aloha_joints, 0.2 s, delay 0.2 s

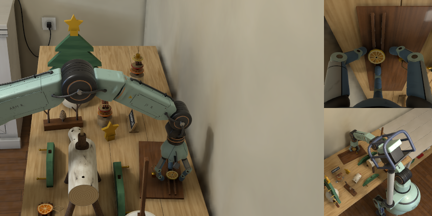R joints -3 55 56 -1 59 -140, 634 41 27, 0 0 -100, -80 59 0, 61, tips 0 -38 146, 33 19 147, -33 19 147. Torso joints 210. Base. Camera 312 -1148 1147, 18 80 -57, 98 -16 8
[-0.060, 0.963, 0.975, -0.010, 1.024, -2.441, 0.43, 0.000, -0.038, 0.146, 0.033, 0.019, 0.147, -0.033, 0.019, 0.147, 0.210, 0.000, 0.000, 0.000]

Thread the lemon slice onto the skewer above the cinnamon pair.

[-0.060, 0.964, 0.977, -0.010, 1.020, -2.442, 0.36, 0.000, -0.033, 0.147, 0.029, 0.016, 0.147, -0.029, 0.017, 0.147, 0.210, 0.000, 0.000, 0.000]
